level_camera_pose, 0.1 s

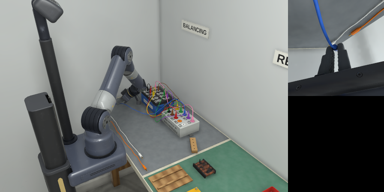R -212 894 1504, -71 67 22, -29 0 -96, 10. Base. Camera 966, -2 49 87, 100 4 0
R447724626429567522471500404010 B500500500

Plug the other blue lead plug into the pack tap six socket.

R450714626440578516474500403001
